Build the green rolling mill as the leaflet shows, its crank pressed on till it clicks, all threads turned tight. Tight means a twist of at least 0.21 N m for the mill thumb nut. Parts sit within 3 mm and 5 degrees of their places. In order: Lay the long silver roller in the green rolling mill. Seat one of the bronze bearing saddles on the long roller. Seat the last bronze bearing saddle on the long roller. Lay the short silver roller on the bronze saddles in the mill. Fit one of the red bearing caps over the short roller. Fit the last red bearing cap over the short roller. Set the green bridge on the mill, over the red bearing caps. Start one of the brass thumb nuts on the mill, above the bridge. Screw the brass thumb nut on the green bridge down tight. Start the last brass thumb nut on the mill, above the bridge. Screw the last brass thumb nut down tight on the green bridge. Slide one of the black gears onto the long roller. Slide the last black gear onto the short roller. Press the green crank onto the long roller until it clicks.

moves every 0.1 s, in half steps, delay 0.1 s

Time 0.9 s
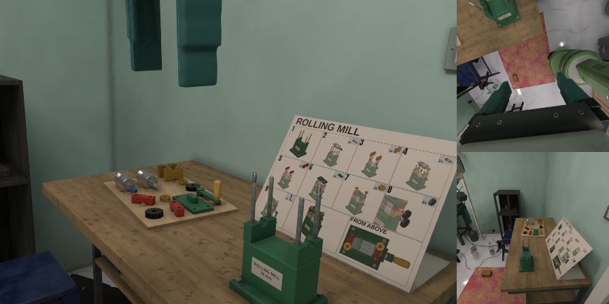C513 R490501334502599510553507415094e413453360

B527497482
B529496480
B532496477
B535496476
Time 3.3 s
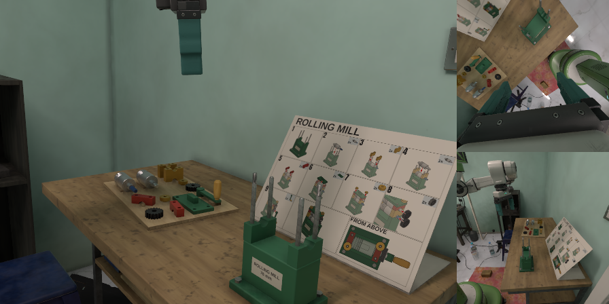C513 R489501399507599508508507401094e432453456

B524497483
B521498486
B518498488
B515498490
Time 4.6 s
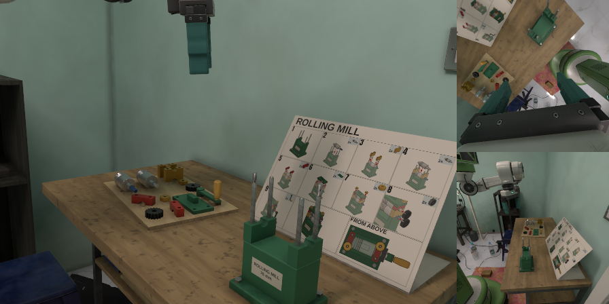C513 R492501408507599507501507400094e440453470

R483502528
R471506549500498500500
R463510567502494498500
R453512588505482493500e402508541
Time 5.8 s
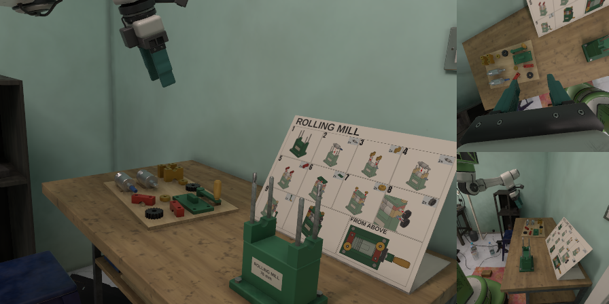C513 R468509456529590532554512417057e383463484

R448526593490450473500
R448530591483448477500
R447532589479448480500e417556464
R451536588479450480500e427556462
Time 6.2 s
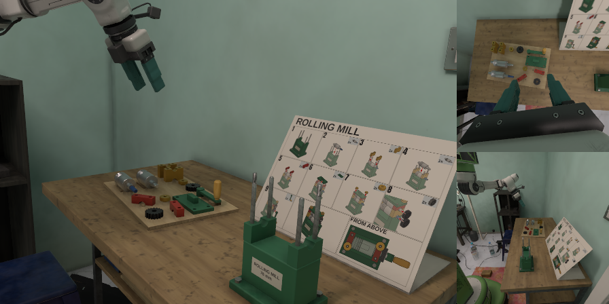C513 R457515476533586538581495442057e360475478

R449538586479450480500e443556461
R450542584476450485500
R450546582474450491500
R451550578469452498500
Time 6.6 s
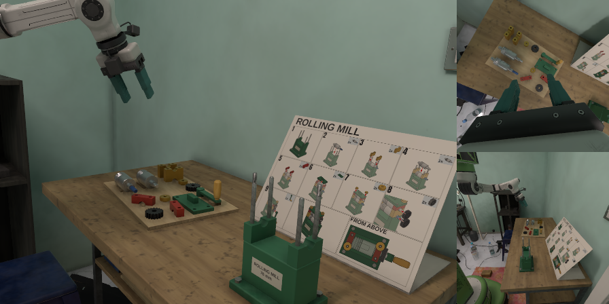C513 R445524496530589535595475483057e346489470

R452554571466454505500
R453560567465454509500
R452566565464454514500
R454574563467456517500
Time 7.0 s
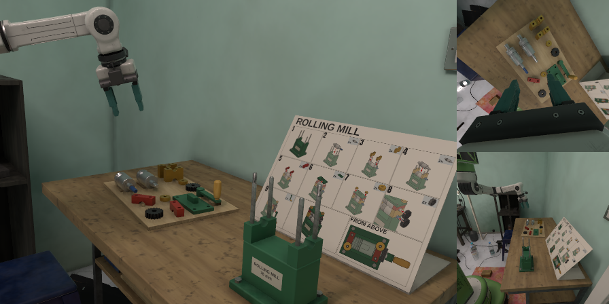C513 R434536511517597520595479522057e350493471

R457584560469460519500
R462596553477464515500e544520515
R468602543484470512500
R480596529493480508500
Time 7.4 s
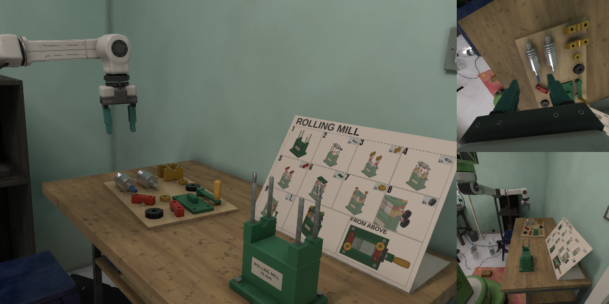C513 R427552522503600503588496548057e357496473

R490584519
R498564509
R500544502
R500520500
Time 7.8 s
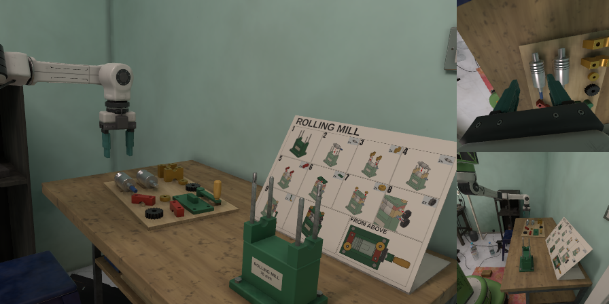C513 R424570527500600499583500556057e362504473

hold
R500498500
hold
hold
R504508499
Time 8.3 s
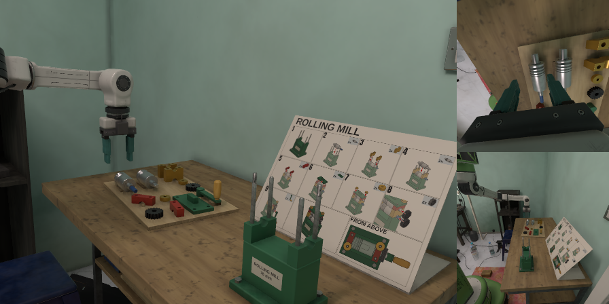C513 R424573527500600500583500556057e362505472

R508518500
R514530499500502500500
R518536498
R516538497500502500500
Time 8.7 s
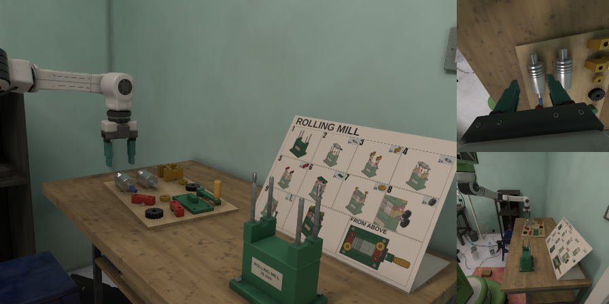C513 R425577527500600500583500555057e364507472

R508536498e514510499
R504538499e510510498
R502540500500500500460
R500534500500500500460
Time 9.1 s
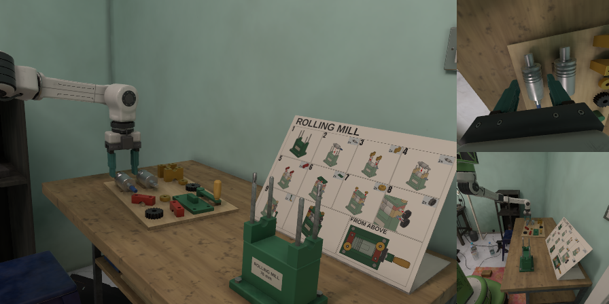C513 R427585526500600500584500555057e367510472

R498522500502500500460
R500510500
R500504500500500500460
R500500500500500500460
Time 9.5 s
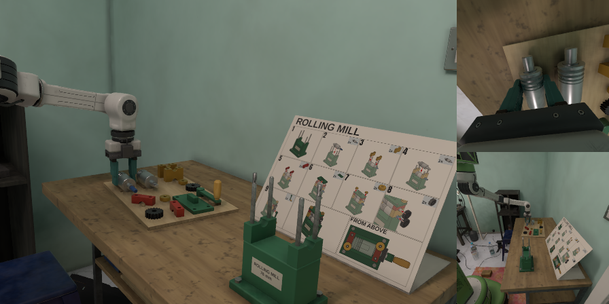C513 R427590526500600500584500555041e369512471

hold
hold
hold
R500486500
R502466500
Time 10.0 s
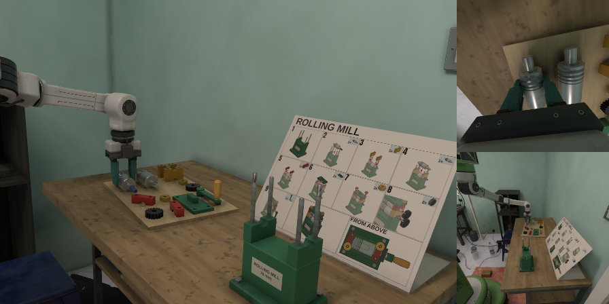C513 R427590526500600500584500555041e369512471

R504438497
R507418492
R520400477500500498500e478458511
R536396460503500495500e477462509
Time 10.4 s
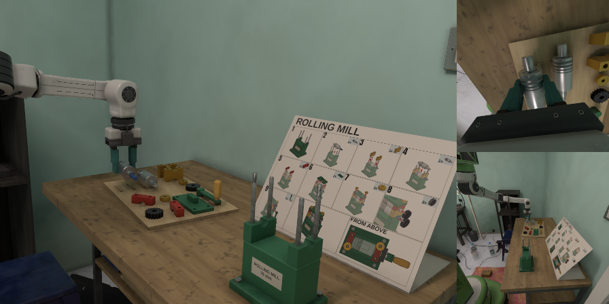C513 R428578525500600501584500555041e366509472

R549404443510498488500e471478498
R558416435514498481500e467494489
R565424429519498475500e468506484
R570432424522498471500e472514481
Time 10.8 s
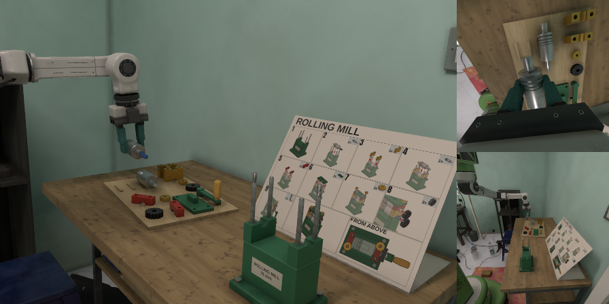C513 R439560513510599509583487555041e360504472

R573440421524498466500e477522480
R573442419526498466500e486526481
R574448417522498469500e503528487
R574450415519498474500e522524497
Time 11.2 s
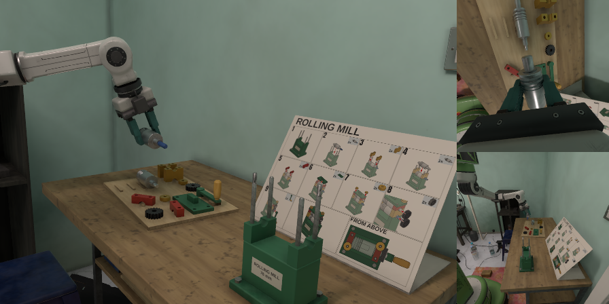C513 R456547495533590529574456551041e356510467

R574456413512500481500e545516511
R573460411508500488500e566508523
R571464409503498493500e586502529
R570466407499498496500e600498530
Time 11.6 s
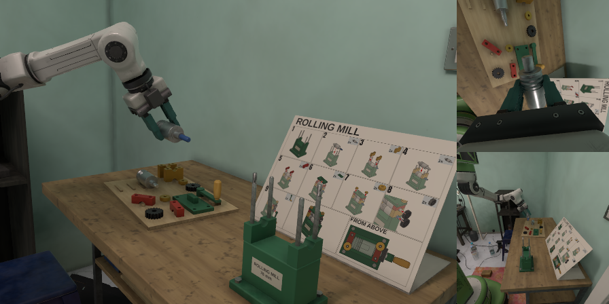C513 R470540479541584535569446548041e364512470

R570470407498498498500e612496526
R570472407498498498500e619492520
R570476406493498504500e630484514
R568478404488498511500e639454518
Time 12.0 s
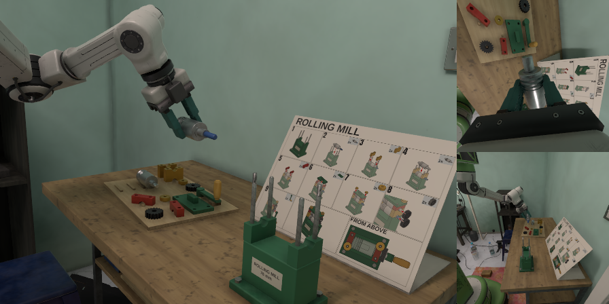C513 R486534457540585534568448551041e394510476

R567484402483498518500e643420517
R565484402478498523500e642406505
R565486400473498528500e638408487
R563490401472498530500e631422470
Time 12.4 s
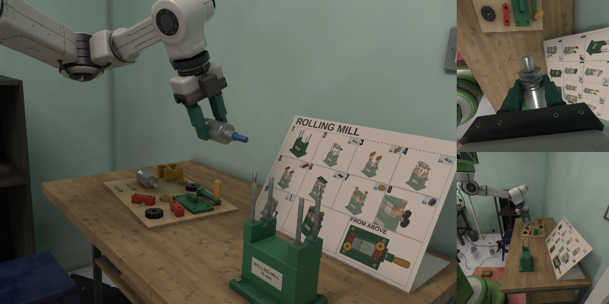C513 R499533439527594523574465558041e417498477

R565492400473496528500e620448456
R565494402475496528500e612478442
R567500402480498523500e604498431
R566506406485500515500e593502427
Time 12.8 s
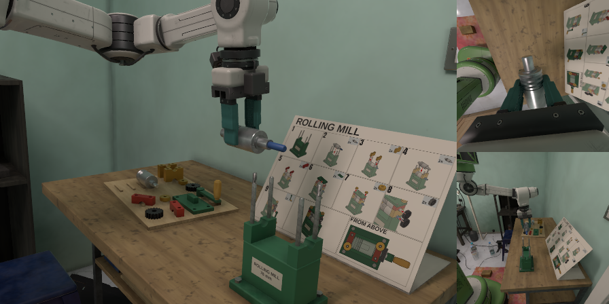C513 R514533416503600504577495564041e449487464

R562514415491500508500e574506433
R555520429e559506441
R540522449e540510455
R524518470e523506473
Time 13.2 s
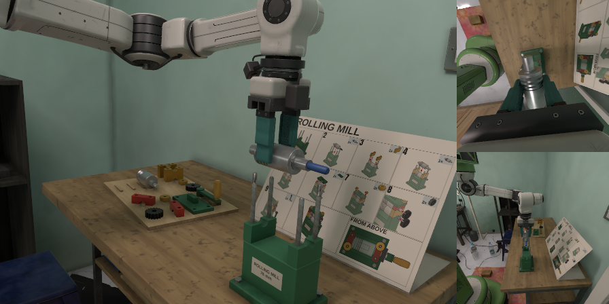C513 R526537400499600500577500564041e462489451

R512508487e508502490
hold
hold
hold
hold
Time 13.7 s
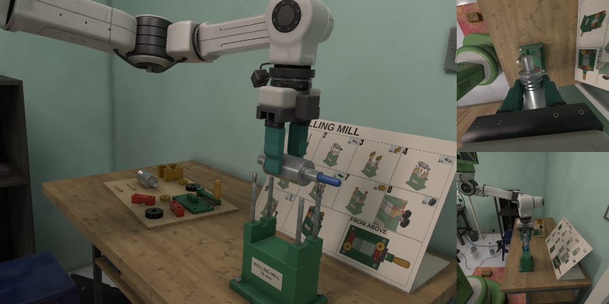C513 R527539398500600500577500564041e464489450

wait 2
R500506500498500498500
R500520500
R500536500497498496500
R500546500497498496500
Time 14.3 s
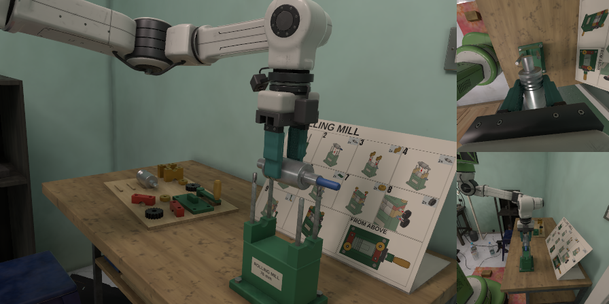C513 R527543398501600499577500564041e462493450

R500556498495500497500
R500558498495500497500e486532501
R500552498495500497500e486528501
R500542500497500496500e488524501
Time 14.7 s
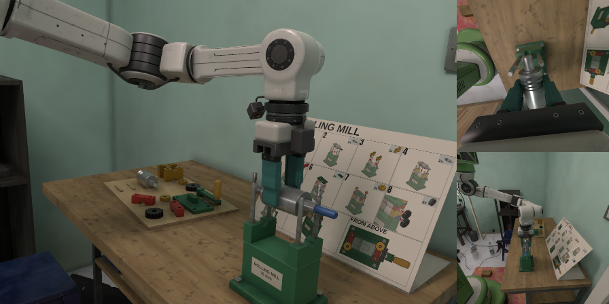C513 R527556398503600497576500565041e459500450

R500530500e492518500
R500520500e496512499
R502512500498500498500e498506500
R500508498
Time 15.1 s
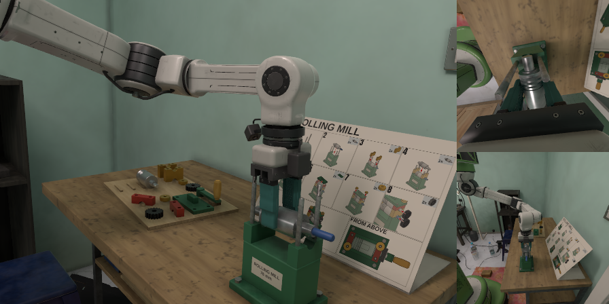C513 R527563398504600496576500564041e458503450

R498502500
R496498503
R496496503500500500500
R496496503502500502500
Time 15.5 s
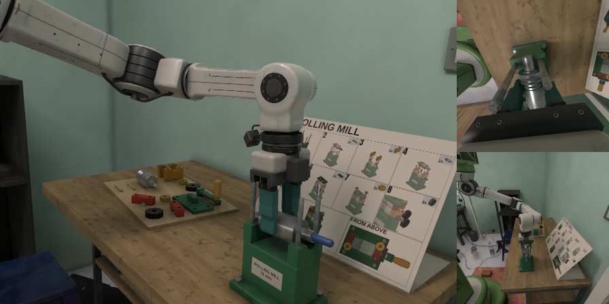C513 R527565399504600495576500564041e458504450

R498498500505500503500
R500500500505500505500
R500502500505500505500
R502502500505500503500
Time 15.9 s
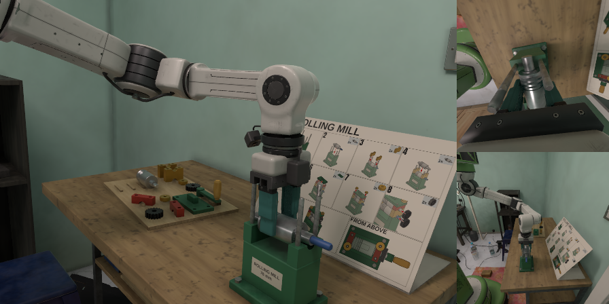C513 R527566399502600498577500564041e459504449

R502500500
R502498500
hold
hold
R500494500
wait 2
R500494500500500500500
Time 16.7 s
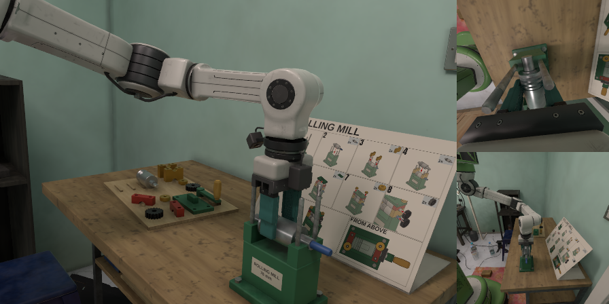C513 R527567399500600500577500564041e460503447

R500500500500500500510
R502502500500500500508
hold
hold
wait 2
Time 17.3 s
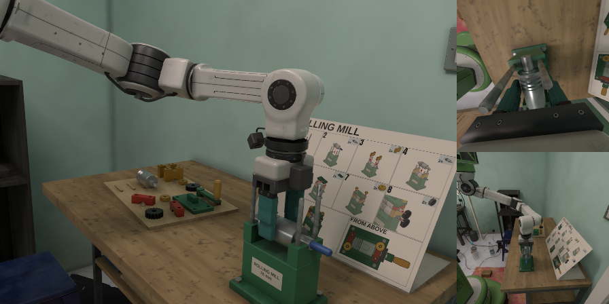C513 R527567399500600500577500564049e461503447

hold
hold
R500484498
R500468498
R500448500
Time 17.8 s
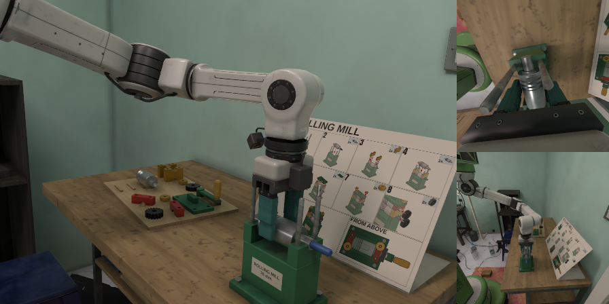C513 R527566398500600500577500564049e461503447

R500436500
R500424500
R500418500e508454511
R498422500
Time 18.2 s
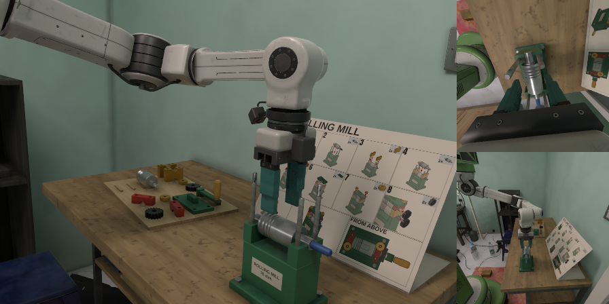C513 R527551398500600500577500564049e462495449

R497430507
R489444525
R478458550500496500500
R466472579502480498500
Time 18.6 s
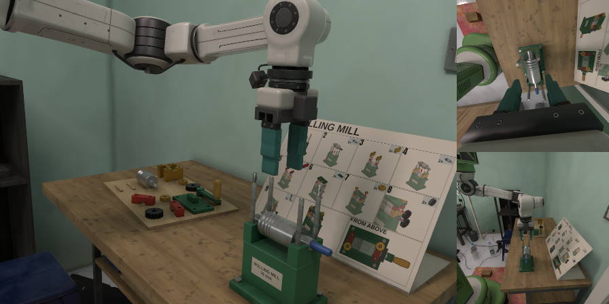C513 R526537402500600500576500564049e460489454

R459480597503462493500e432494565
R457488599504450491500e427498562
R462496592506444489500e428504554
R466500583505440487500
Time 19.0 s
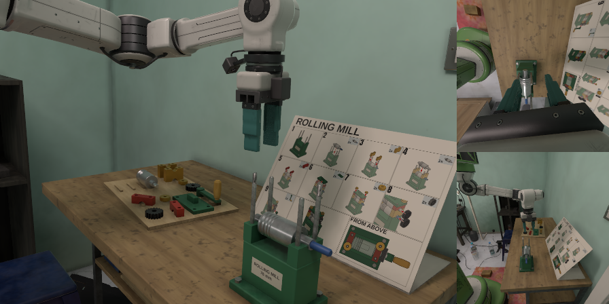C513 R518534419504600503559495580049e449488464

R469500578503440487500
R472500571503442485500
R473502567503442485500
R475502565501442484500
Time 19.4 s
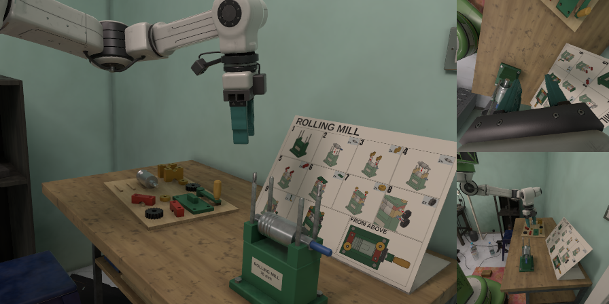C513 R512534436512599509519489598049e435492472

R476504562498442482486e441516521
R476504560496442482500
R475504558496444482500
R477504558494444483500
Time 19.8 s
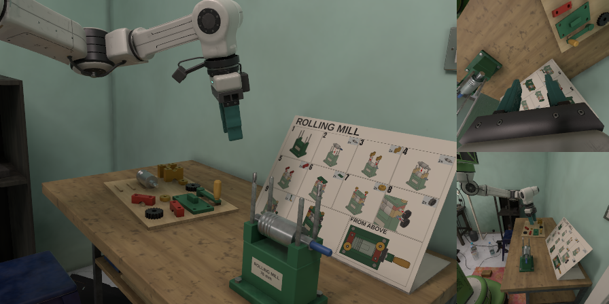C513 R506535451520597515470491595049e420497477

R477506556494442481500
R479506556492442481500
R479506554492444479500
R479506554490444480500e452532496
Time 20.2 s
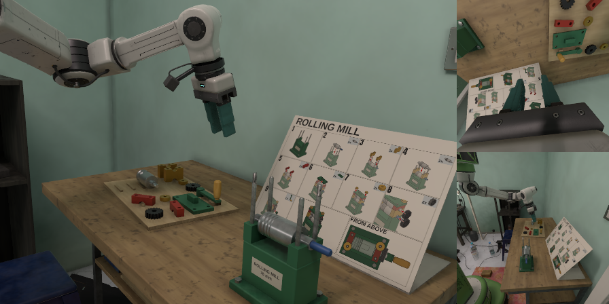C513 R501536463526594520434502575035e409505477

R477506554488444480500e454528495
R478506552488446480500e459534490
R478508552486446481500e462538485
R480508551485446479500e464538483
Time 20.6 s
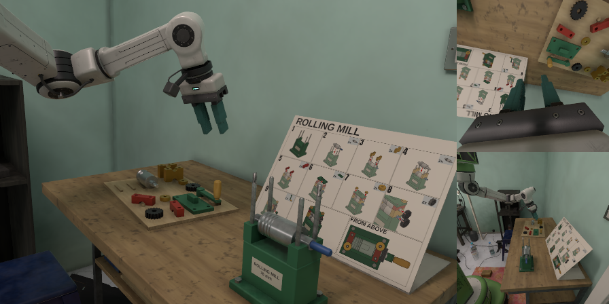C513 R497537472531592523413517546035e402510476

R479508554485446479500
R478508552485446479500
R478508552483446479500
R480510549483446477500
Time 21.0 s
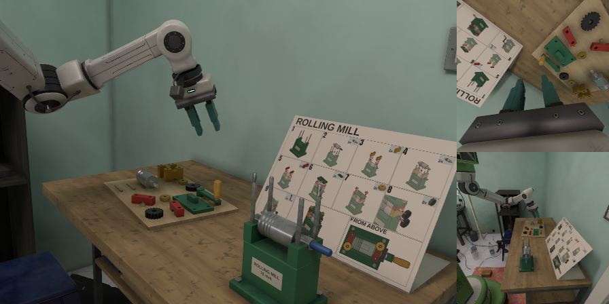C513 R492539484535590526406535506035e395518472

R480510551483446477500
R478510552481448477500e479532478
R476512552481448477500e481528479
R477512554481448477500
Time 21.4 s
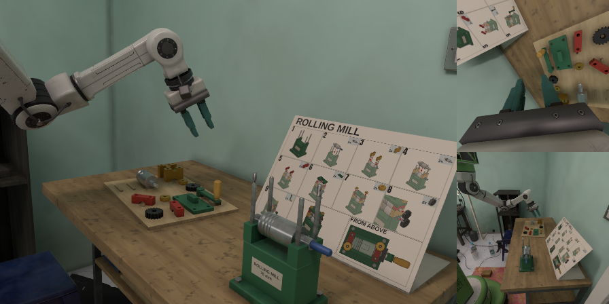C513 R488542494539588528419547466035e391526466

R479514554479448478500
R477514554477448476500
R477514554477450476500
R477516556477450478500
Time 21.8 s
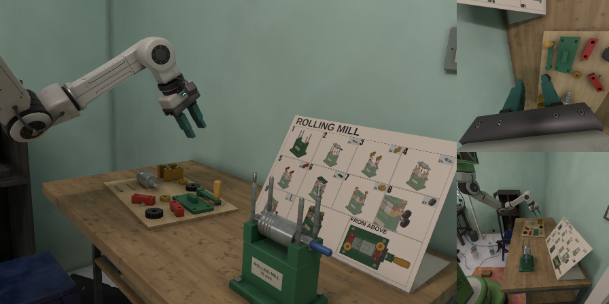C513 R483544506542585530447550432035e389532462

R477520556475450479500e500512490
R475520556473450479500e498508492
R472522561473450479500e501506494
R472524563475450479500
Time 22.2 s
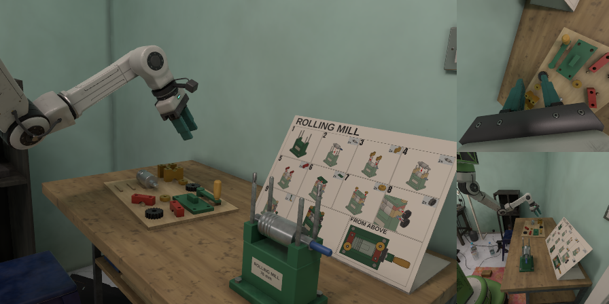C513 R477549519545584530489539408035e389535459

R471528565473450479500
R469534568473450479500
R470540572474450481500
R467554576474452481500
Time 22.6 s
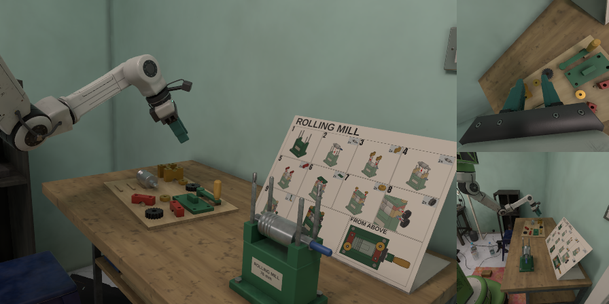C513 R472555532547583530524521405035e390536458

R465564577475456481500
R470572563485470485500
R479572547494486493500
R489560527e503496504
